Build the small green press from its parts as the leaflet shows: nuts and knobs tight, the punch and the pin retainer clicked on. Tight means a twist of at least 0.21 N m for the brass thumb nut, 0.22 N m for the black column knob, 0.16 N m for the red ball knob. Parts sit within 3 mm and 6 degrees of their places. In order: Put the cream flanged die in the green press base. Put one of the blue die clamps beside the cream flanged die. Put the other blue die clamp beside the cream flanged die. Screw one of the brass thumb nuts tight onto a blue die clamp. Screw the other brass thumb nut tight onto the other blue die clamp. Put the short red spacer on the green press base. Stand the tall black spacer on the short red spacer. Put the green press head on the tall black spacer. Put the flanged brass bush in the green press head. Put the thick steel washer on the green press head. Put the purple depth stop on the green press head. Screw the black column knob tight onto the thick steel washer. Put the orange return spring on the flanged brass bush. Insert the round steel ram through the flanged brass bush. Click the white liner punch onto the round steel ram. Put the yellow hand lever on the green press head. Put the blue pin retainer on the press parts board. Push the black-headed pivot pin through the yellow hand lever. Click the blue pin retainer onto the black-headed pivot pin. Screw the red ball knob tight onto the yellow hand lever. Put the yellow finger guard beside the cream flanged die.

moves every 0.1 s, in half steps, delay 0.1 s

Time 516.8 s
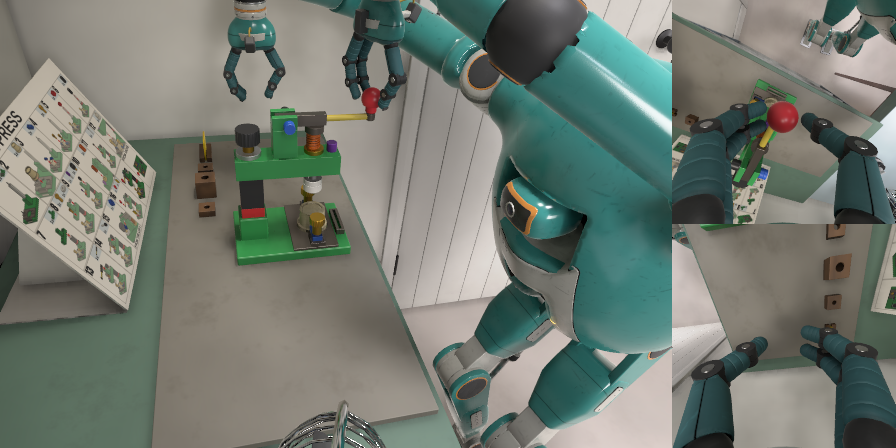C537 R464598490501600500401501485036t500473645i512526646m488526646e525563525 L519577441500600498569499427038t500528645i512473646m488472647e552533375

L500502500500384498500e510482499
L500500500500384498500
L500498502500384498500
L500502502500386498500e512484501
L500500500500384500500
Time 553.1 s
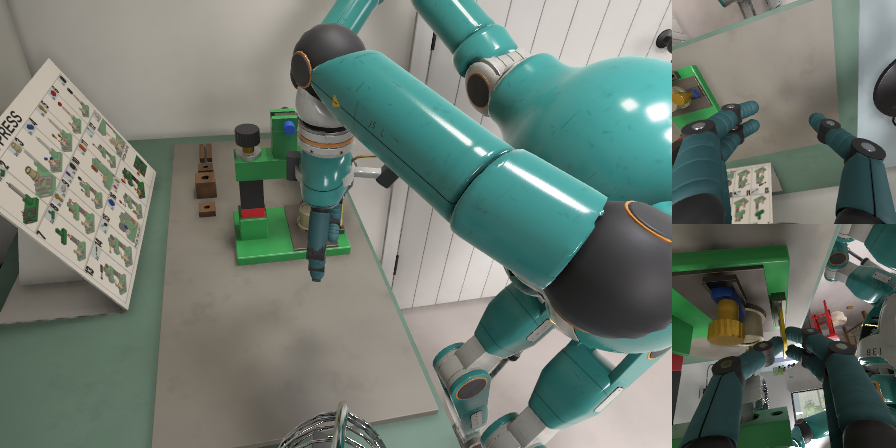C537 R506626443525570434596490527000t500493644i512508646m488508646e535539521 L501598368500600500491500400055t500537646i512464647m488464647e552554314

hold
R500500500
hold
hold
hold
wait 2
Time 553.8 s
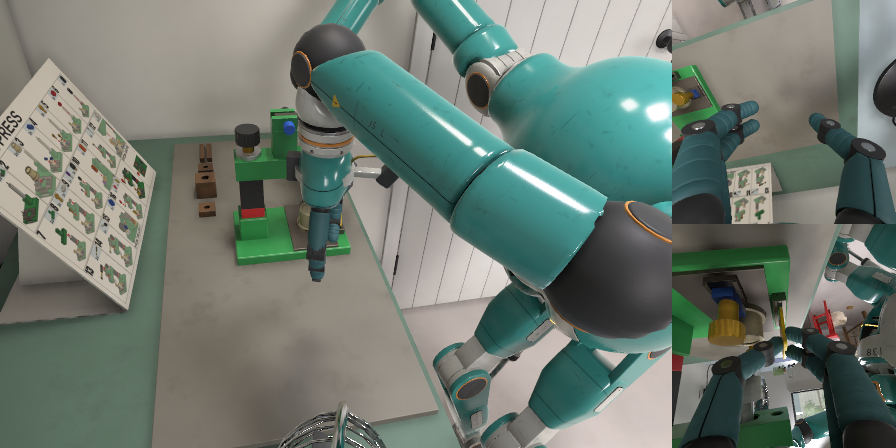C537 R506626443525570434596491527000t500493644i512508646m488508645e535539521 L501598368500600500491500400055t500537646i512464647m488464647e552554314

R500498500
R500494500
R500494500
R500494500498502500500
R500498500
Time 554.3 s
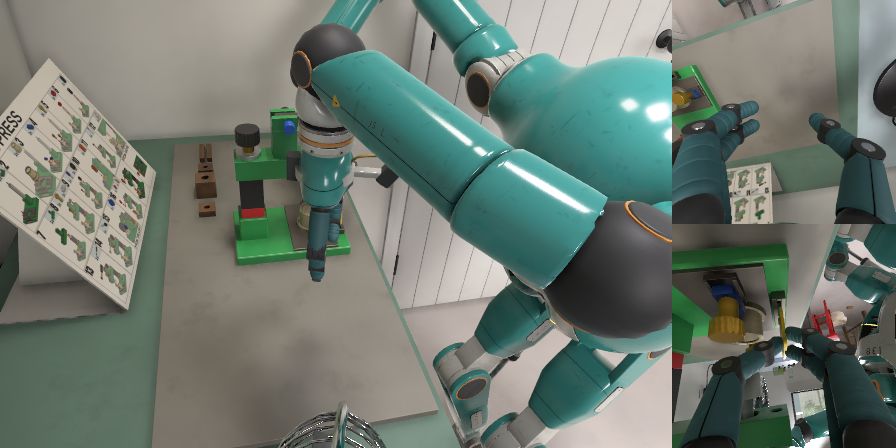C537 R506626443525570433596490527000t500493644i512508646m488508645e535538521 L501598368500600500491500400055t500537646i512464647m488464647e552554314

R500502500
R500504500
R500504500
hold
hold
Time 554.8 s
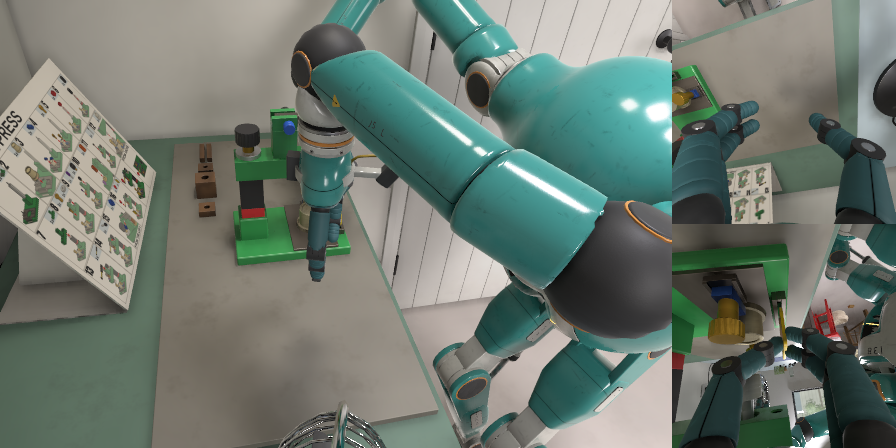C537 R506626443525570433596491526000t500493644i512508646m488508645e535539521 L501598368500600500491500400055t500537646i512464647m488464647e552554314

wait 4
R500500500500498502500
R500502502
hold
R500504500
R500504500
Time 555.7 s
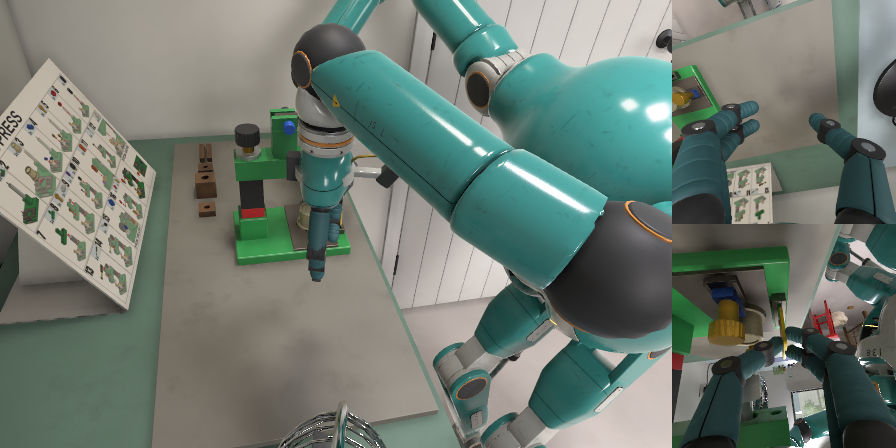C537 R506626444525570433596492527000t500493644i512508646m488508645e535539522 L501598368500600500491500400055t500537646i512464647m488464647e552554314

R500506502
R500500500
hold
hold
hold
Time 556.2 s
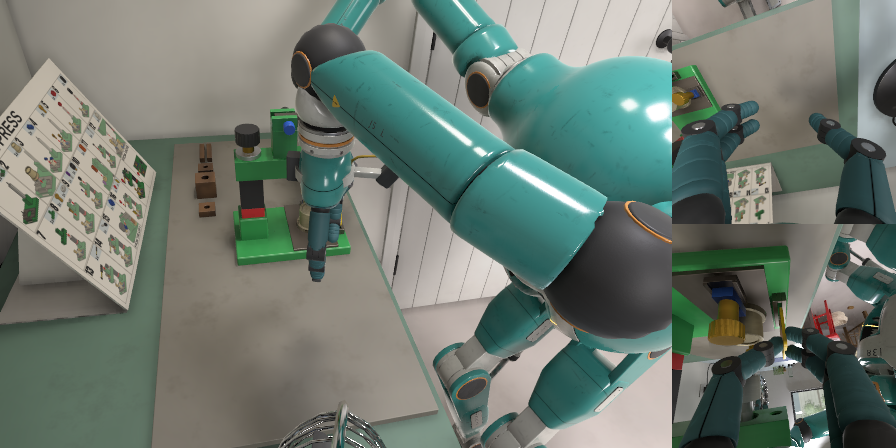C537 R506626443525570433596492527000t500493644i512508646m488508645e535539522 L501598368500600500491500400055t500537646i512464647m488464647e552554314

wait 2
R500498500
R500494500
R502492498
R502494494500502500500
hold
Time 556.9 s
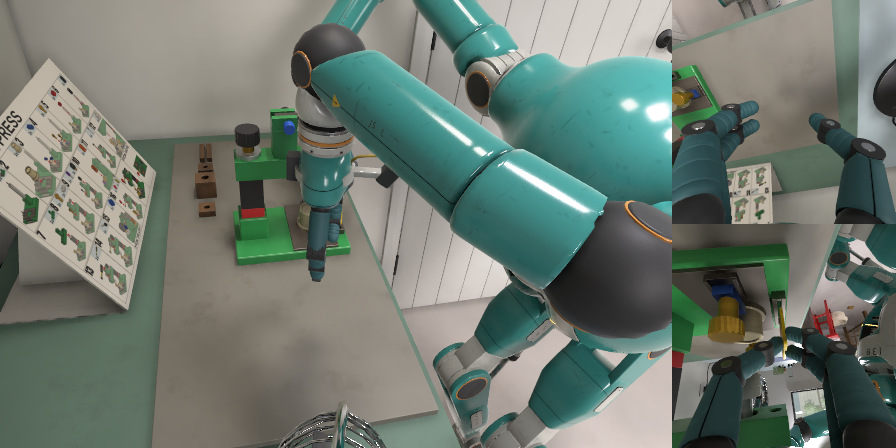C537 R506626443525570433596491527000t500492644i512508646m488508645e536538521 L501598368500600500491500400055t500537646i512464647m488464647e552554314

R500502498
R500504500
R500504500
hold
hold
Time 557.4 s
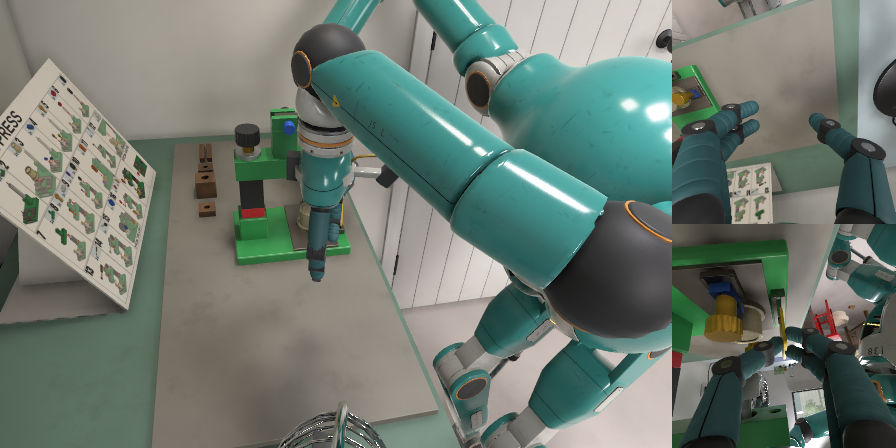C537 R506626443524570433596491526000t500492644i512508646m488508645e535538521 L501598368500600500491500400055t500537646i512464647m488464647e552554314

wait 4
R500502500
R500504500
R500504500
R500504500
R500506502
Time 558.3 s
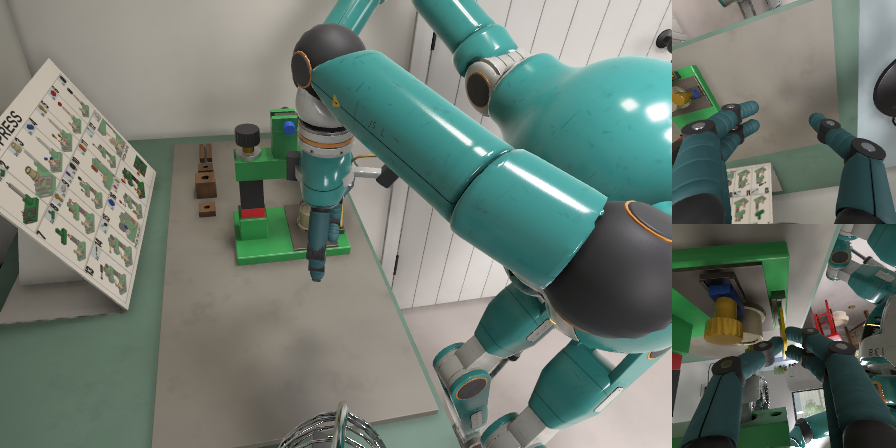C537 R506626443524570433596492526000t500493644i512508646m488508645e535539522 L501598368500600500491500400055t500537646i512464647m488464647e552554314

R498506504
R500500500
hold
R502502498
hold
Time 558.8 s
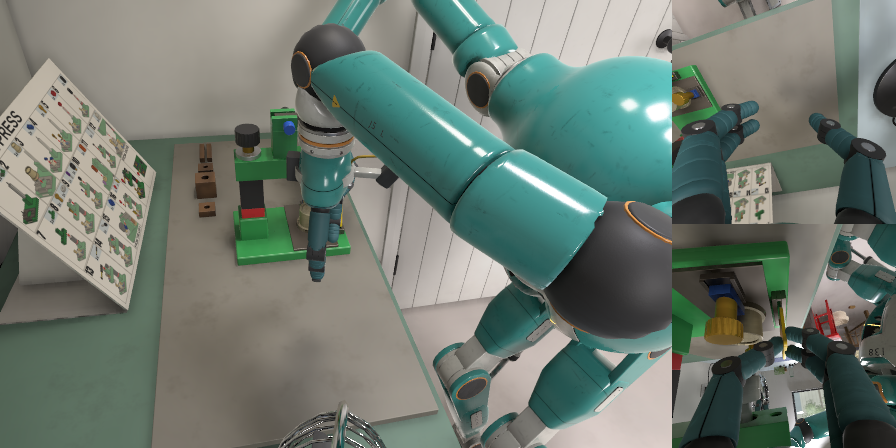C537 R506626443524570433596492526000t500493644i512508646m488508645e535539522 L501598368500600500491500400055t500537646i512464647m488464647e552554314

R500502500
hold
hold
R500500500
R500496500
R498494500500500502500
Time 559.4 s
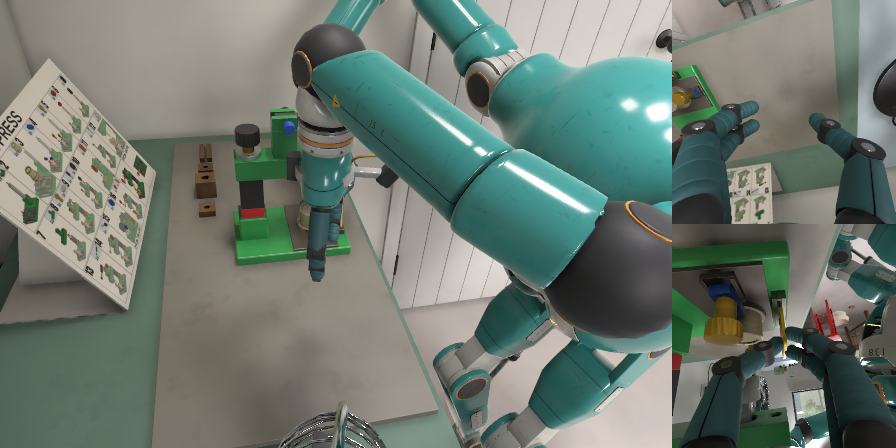C537 R506626442524570433596492526000t500493644i512508646m488508645e535539522 L501598368500600500491500400055t500537646i512464647m488464647e552554314

R498494500
R498498500
R500502500
R500504500
hold
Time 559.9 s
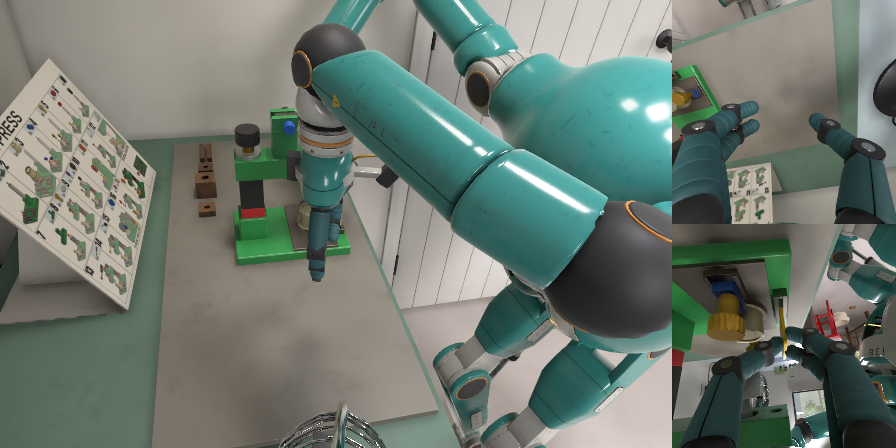C537 R506626443524570433596492526000t500492644i512508646m488508645e535538521 L501598368500600500491500400055t500537646i512464647m488464647e552554314

R500502500
hold
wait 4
R500500500498498500500
hold
R500502500
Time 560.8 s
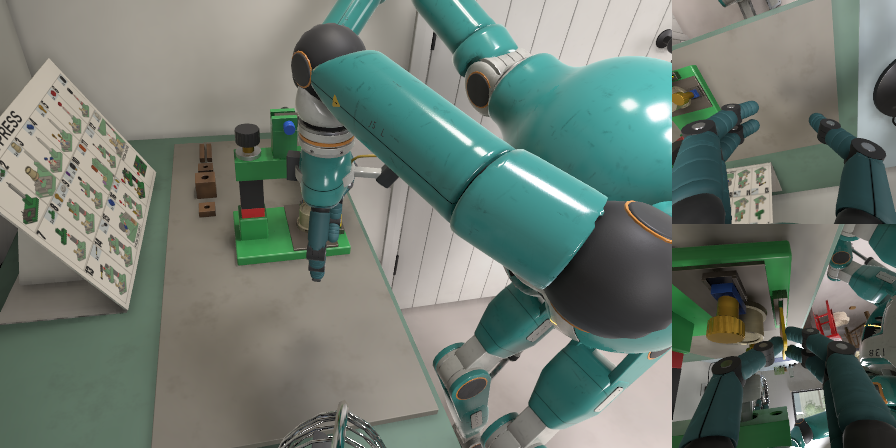C537 R506626442524570433596492526000t500492644i512508646m488508645e535539522 L501598368500600500491500400055t500537646i512464647m488464647e552554314

R500504500
R500504502
R498504504
R498504506
R498506506
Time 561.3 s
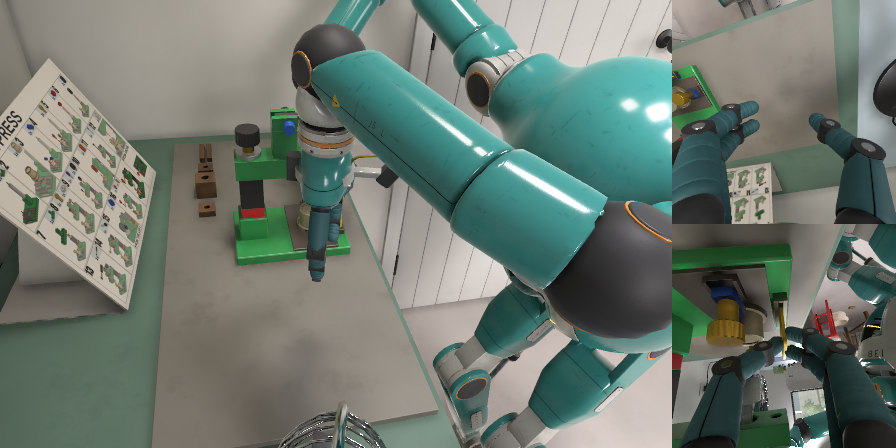C537 R506627443524570432596493527000t500492644i512508646m488508645e535540522 L501598368500600500491500400055t500537646i512464647m488464647e552554314

R498506504502500502500
R500506502506500502500
R500506500510500501500
R500506498512500503500i500489495m500489495
R502504496512500503500
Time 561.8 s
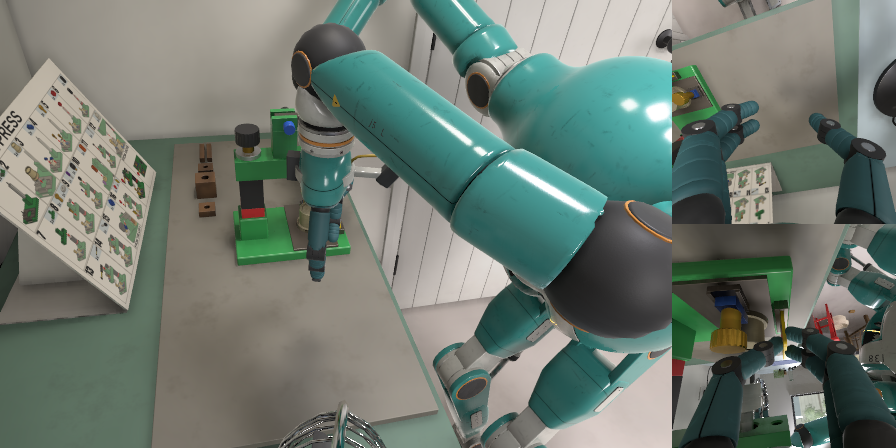C537 R506629444523573435596493526000t500493644i512508646m488508645e535539521 L501598368500600500491500400055t500537646i512464647m488464647e552554314

R502504494512502501500
R502504494512500501500
R500504496510500501500
R500502498
R500500502496500500500
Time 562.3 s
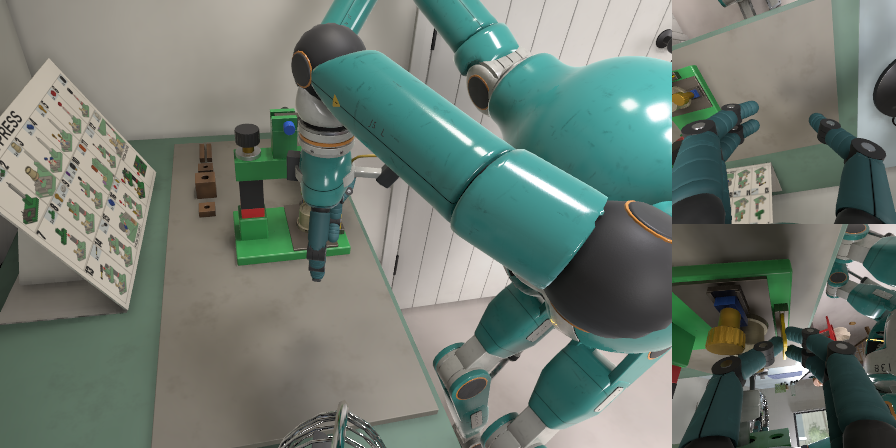C537 R506630443521580444596492525000t500493644i512508646m488508645e533534516 L501598368500600500491500400055t500537646i512464647m488464647e552554314

hold
hold
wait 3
Rt500506498i500494498m500494498
Rt500499500i500499500m500499500
Rt500499500i500502500m500501500
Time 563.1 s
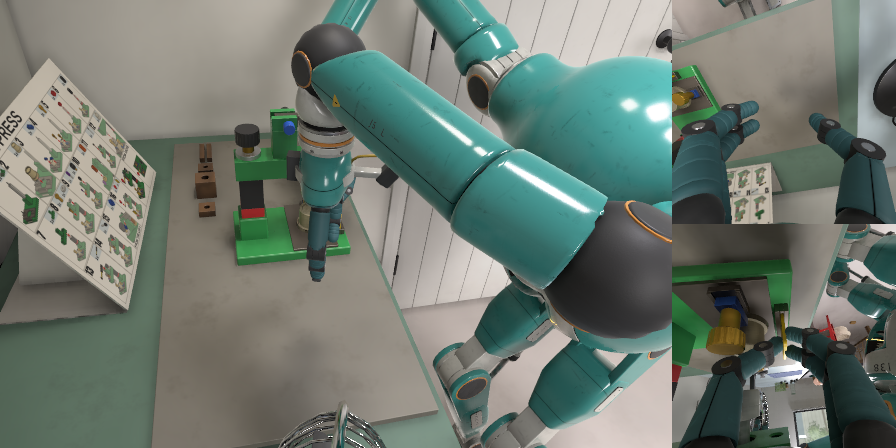C537 R506630443521579442596493525000t500492644i512508646m488508645e534535517 L501598368500600500491500400055t500537646i512464647m488464647e552554314

Rt500497500i500503500m500503500
Rt500497500i500504500m500504500
Rt500494500i500505500m500505500
Rt500492501m500505500
Rt500491501i500503500
